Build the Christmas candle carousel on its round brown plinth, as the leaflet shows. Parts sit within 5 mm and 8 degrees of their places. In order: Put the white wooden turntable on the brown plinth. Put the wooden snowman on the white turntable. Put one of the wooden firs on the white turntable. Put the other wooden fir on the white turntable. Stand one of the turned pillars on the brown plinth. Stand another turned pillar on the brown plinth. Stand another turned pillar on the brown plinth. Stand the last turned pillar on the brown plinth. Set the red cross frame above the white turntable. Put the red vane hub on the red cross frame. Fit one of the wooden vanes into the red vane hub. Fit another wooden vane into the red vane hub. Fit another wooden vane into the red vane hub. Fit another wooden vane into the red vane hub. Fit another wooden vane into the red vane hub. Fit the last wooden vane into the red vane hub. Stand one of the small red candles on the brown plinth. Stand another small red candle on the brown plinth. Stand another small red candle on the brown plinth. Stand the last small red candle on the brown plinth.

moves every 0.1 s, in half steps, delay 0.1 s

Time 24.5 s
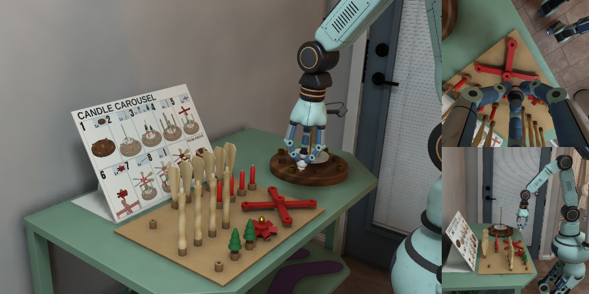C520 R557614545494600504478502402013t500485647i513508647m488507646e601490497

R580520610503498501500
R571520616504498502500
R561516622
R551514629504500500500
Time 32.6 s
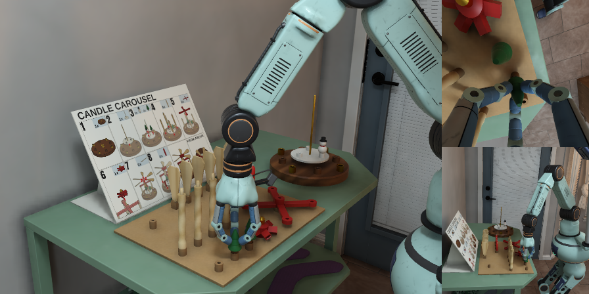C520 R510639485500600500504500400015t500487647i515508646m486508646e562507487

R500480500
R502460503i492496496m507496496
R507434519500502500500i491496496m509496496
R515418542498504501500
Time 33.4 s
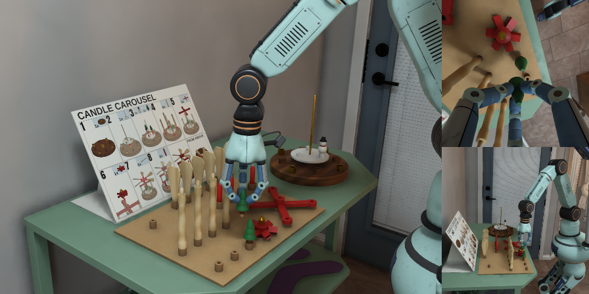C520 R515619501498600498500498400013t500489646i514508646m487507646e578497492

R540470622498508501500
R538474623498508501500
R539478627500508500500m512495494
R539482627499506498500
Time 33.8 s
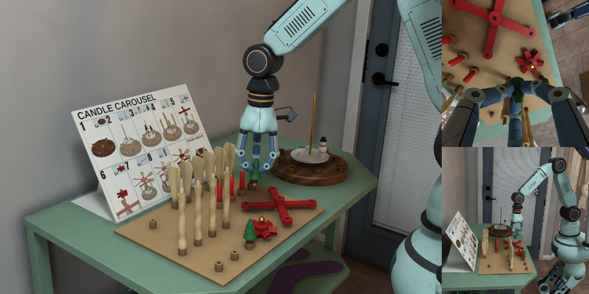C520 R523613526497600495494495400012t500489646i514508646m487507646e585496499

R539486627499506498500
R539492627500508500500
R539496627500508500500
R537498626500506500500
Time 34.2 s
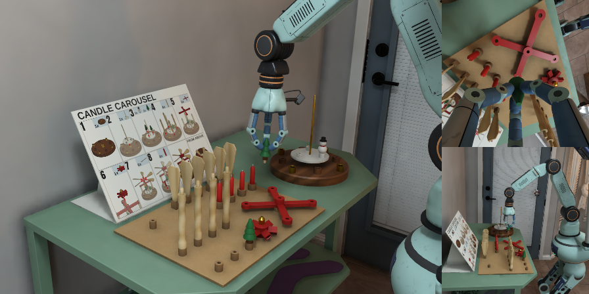C520 R531609554496600494489493401012t500489646i514508646m487507646e586498508

R536502627500506500500
R537504628500506500500
R537504628502506499500
R536504627501506497500
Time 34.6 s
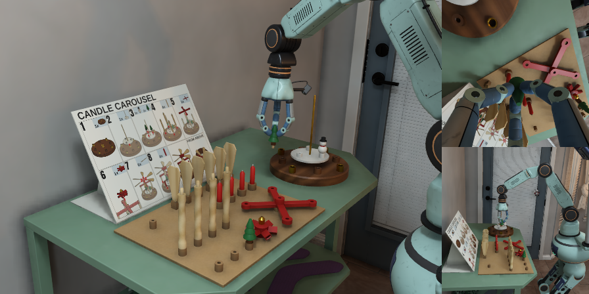C520 R540609585496600492484492402012t500489646i514508646m487507646e585509527

R536504624499506498500t500506497i486495493m513495493
R537506626500506500500
R541508623500506500500
R549510621500508500500
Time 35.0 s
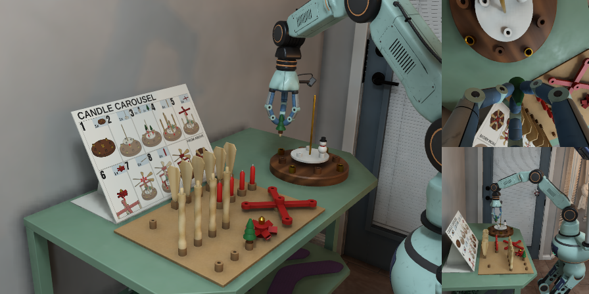C520 R548610612496600491480491403012t500489646i514508646m487508646e586525545

R563518607499514498500
R579528587498518497500
R584536534497520495500
R581542489497520495500t500504498i488496494m511497495
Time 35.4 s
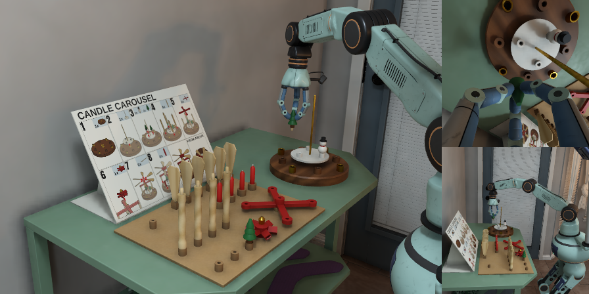C520 R563615633497599489469489406012t500489646i514508646m487507646e592541558

R552540474498514497500t500505498i487495494m513496494
R525538484t500506497i486495493m514496493
R504524495t500504498i487495494m512496494
Rt500503499i490497496m510498496
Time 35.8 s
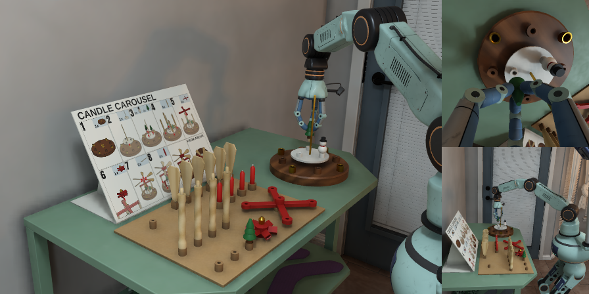C520 R572623629498599488461488409012t500489646i514509646m487508646e595537556

R499500498i490497495
Ri489496495
R500502500m510497495
R502510503
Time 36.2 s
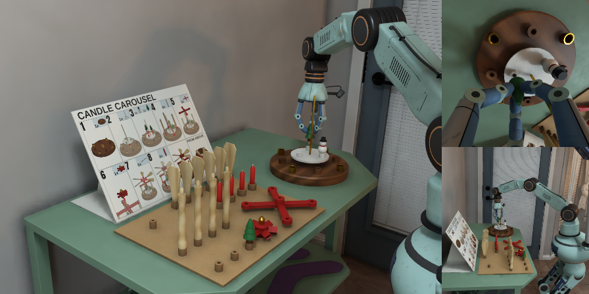C520 R572624629498599488461488409013t500489646i514509646m487508646e595536556

R503520505502502499500
R502522503
R500520500
R500512500
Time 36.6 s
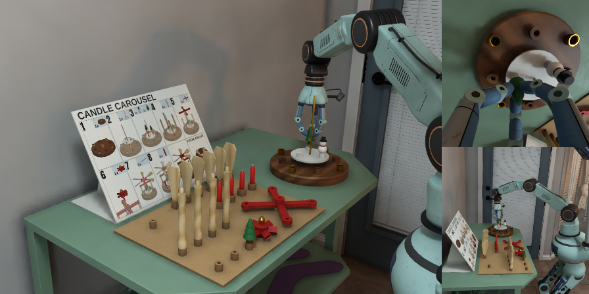C520 R573627630498599488460489409013t500489646i514509646m487508646e595538557

hold
R500500500
hold
Rt500502499i491497496m508498496
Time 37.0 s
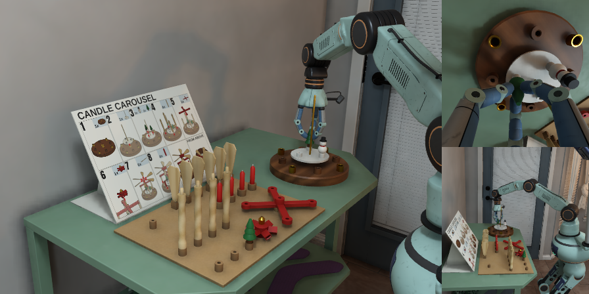C520 R573628630498599488460489409013t500489646i514509646m487508646e595538557

Rt500501500i497499499m503499499
R500498500t500499500i501501500m499500500
Rt500497500i503502500m497502500
Rt500495500i504502500m496503500
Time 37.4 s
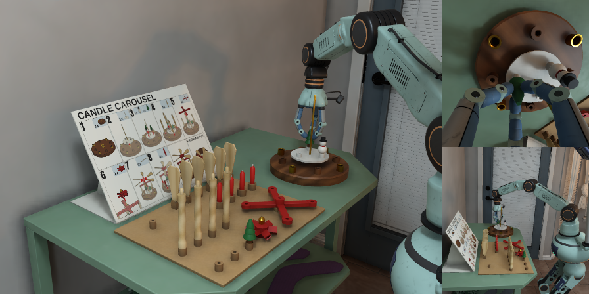C520 R573628630498599488460489409016t500487646i516510647m485509646e595538557

Rt500482500i513507500m486508500
Rt500484500i509505500m490506500
Rm493504500
hold
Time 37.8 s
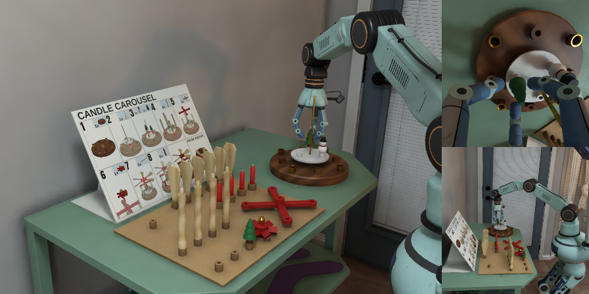C520 R573628630498599488460489409043t500471646i525515647m475515646e595538557

hold
hold
R499482503
R503460505
R518438503500502500500
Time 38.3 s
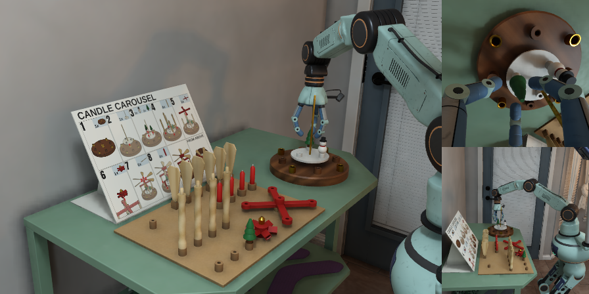C520 R573626630498599489460489409044t500470646i526515647m474515646e595538557

R538432497500504500500
R569460475500512500500
R591496449502518499500
R572514419503524498500
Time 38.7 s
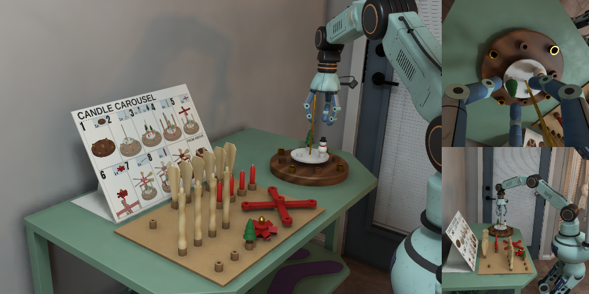C520 R584616627498599489455489412044t500470646i526515647m474515646e599529553

R534516393502528496500
R487516383502528496500
R454514383501526497500
R435512390501524497500
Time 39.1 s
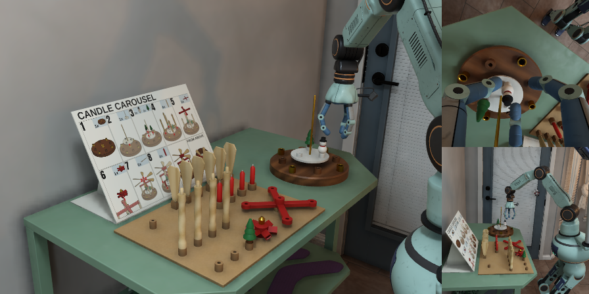C520 R588619604497600493438493422044t500470646i526515647m474515646e602512539

R426510395501522497500
R423510397500520500500
R421510399500520500500
R422510400500520500500
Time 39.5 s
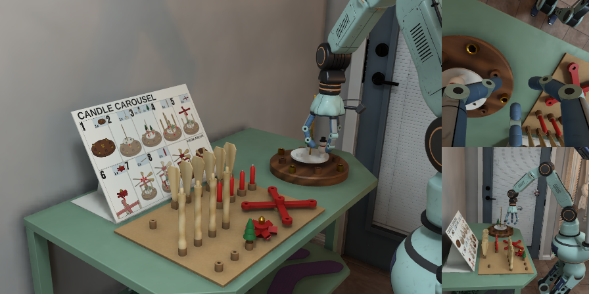C520 R571622579498600495425495434044t500470646i526515647m474515646e595501522

R420510397500520500500
R421508399500520500500
R424508399502520499500
R427508397500518500500
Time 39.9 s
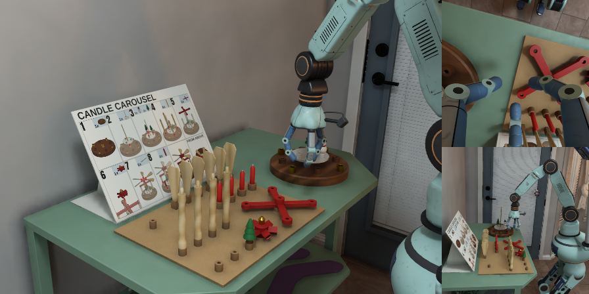C520 R556624559498600496416496445044t500470646i526515647m474515646e591498514

R429506396500518500500
R429506396500520500500
R428506391500520500500
R433504391500518500500
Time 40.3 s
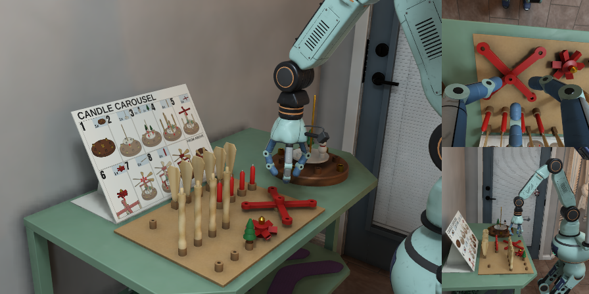C520 R541625537499600498409498458044t500470646i526515647m474515646e587497505

R436504392500518500500
R437502391500518500500
R438502388499518498500
R443504396499516498500
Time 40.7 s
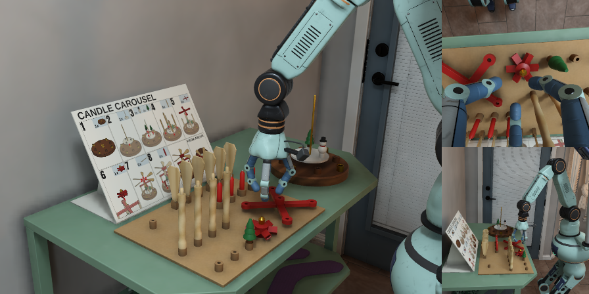C520 R527626513499600500404500470044t500470646i526515647m474515646e582497497

R451508408500514500500
R467518441498510501500
R484526472
R496520493
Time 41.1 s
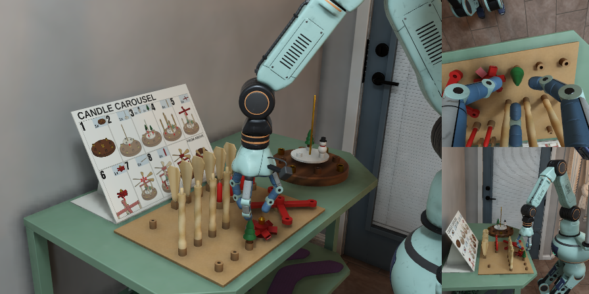C520 R519629496500600500402500479044t500470646i526515647m474515646e574500491

R498508501
hold
hold
R498512501500502500500t500504500i496497500m504498500
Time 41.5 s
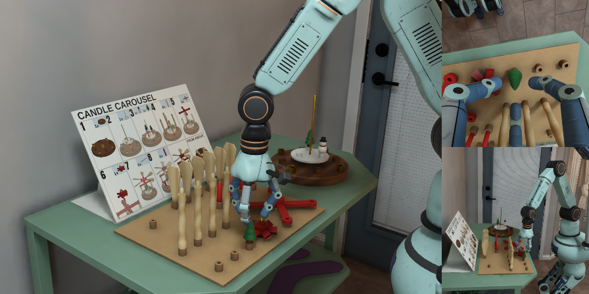C520 R519630496500600500402500479044t500470646i526515647m474515646e573500491

R498524504
R498530504t500504500i496497500m504498500
R498530501t500504500i495498500m504497500
R500526500t500504500i496498500m504497500
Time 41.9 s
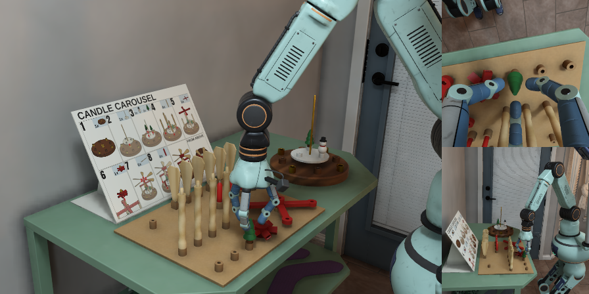C520 R518636496500600500402500480034t500475646i521512647m478513646e569503492

R500518500t500504500i495498500
R500510500t500504500i496497500m504498500
Rt500504500i496497500m504498500
R500500500t500504500i496497500m504498500
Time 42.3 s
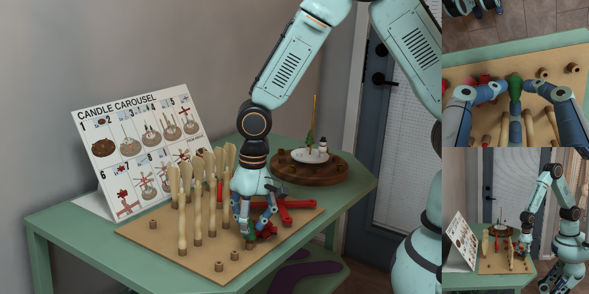C520 R518639496500600500402500480025t500479646i517510647m482510646e567504492

Rt500504500i495497500m504498500
Rt500504500i495498500m504498500
Rt500502500i499500500m504498500
Rt500499500m504497500
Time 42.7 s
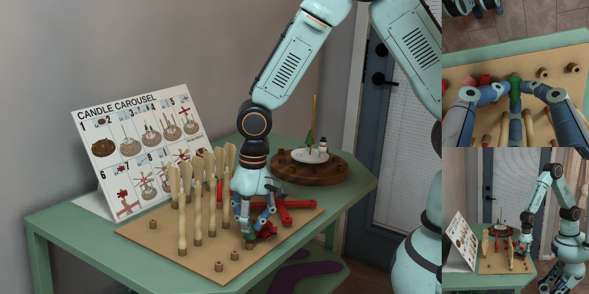C520 R518639496500600500402500480016t500483647i513508648m487508647e567504492

R500500500502500499500t500503499i495496497m503498498
Rt500507497i490494495m506496496
hold
R500498500t500507497m507496497
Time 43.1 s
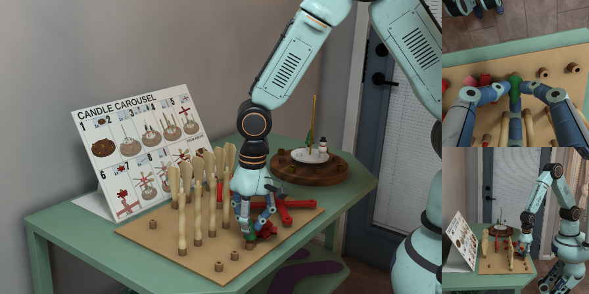C520 R518639496500600500402500480014t500484647i512507647m488507646e567504492

R501480502t500507497i491494495m507496496
R503460508
R514448536500506500500
R526444571502510499500
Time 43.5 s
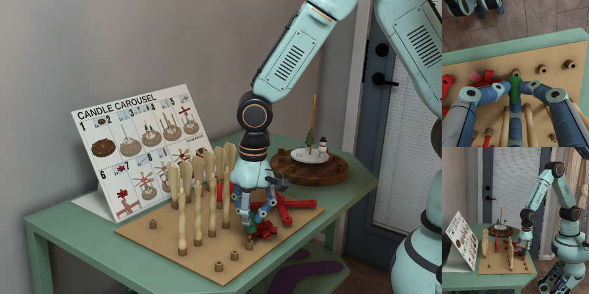C520 R519633498500600501402500480013t500484646i512507647m488507646e570502492

R537452600502514496500
R542462613502516496500
R544470621502516496500t500509496i489492494m509496495
R547478622502516496500t500510495i488491493m510495494
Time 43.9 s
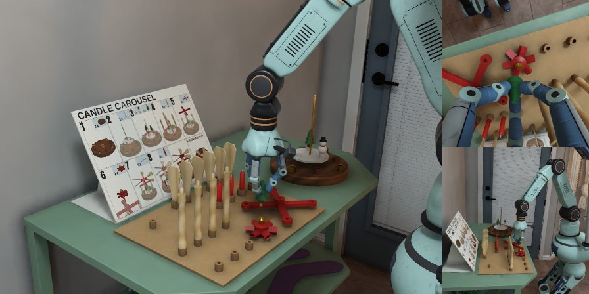C520 R528622523502600501400502492013t500484646i512507647m488507646e582497498

R548486624504516495500
R546494625504516495500
R545502623505516497500
R545508623505514497500i488491493
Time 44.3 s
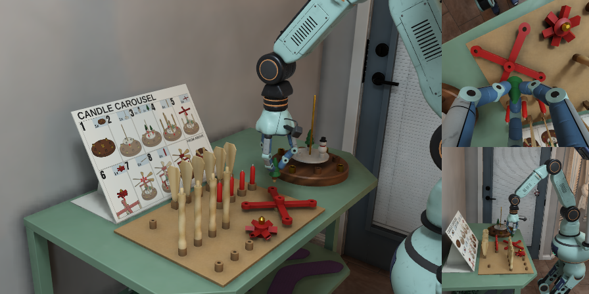C520 R538620549505600502400504504013t500484646i512507647m488507645e584499507

R546510625504514495500
R546510625504516495500
R545508623505516497500
R547504626503516498500
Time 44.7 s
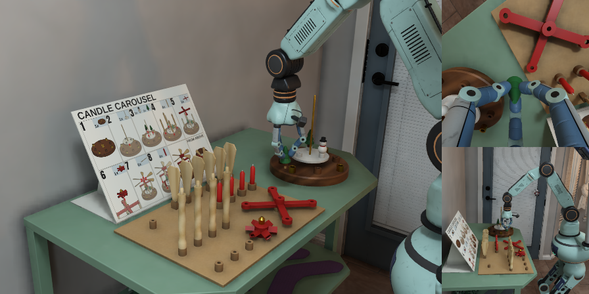C520 R546622573507600503401507514013t500484646i512507647m488507645e583503517

R547498626502516496500
R545494623504516495500
R544490617505514497500
R538490601503512498500
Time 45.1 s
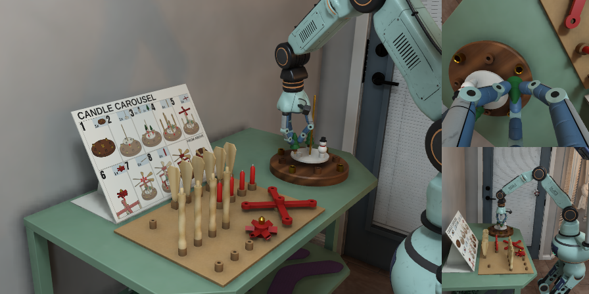C520 R556621600510599503404509526013t500484646i512507647m489507645e585512531

R526506567503508498500
R512524533503504498500
R502520511t500509496i490491494m507495496
Rt500507497i492492495m505497498
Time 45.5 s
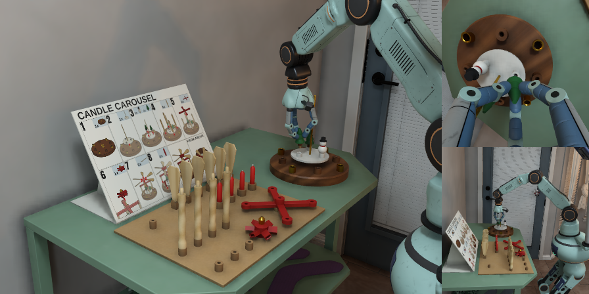C520 R561623613511599504405509531013t500484646i512507647m488507645e586520540

hold
hold
R499512498m506496497
R499524498500502500500
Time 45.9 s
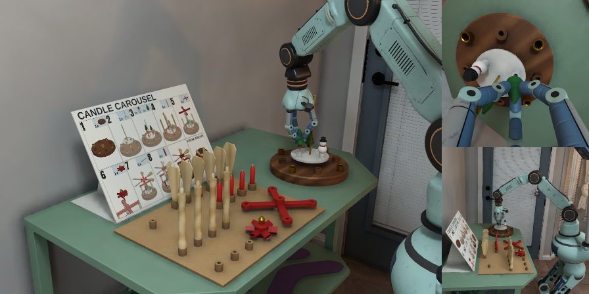C520 R561623612511599505405509531013t500484646i512507647m488507646e586520540

R500526500
R501522502
R500514500
R500506500
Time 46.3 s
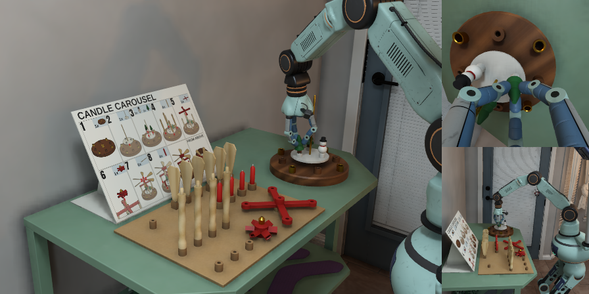C520 R561629612511599505406509532013t500484646i512507647m488507646e585522542

hold
hold
R500498500t500504499i496496498m503498499
Rt500499500i499500500m501500500
Rt500498500i502501500m498501500
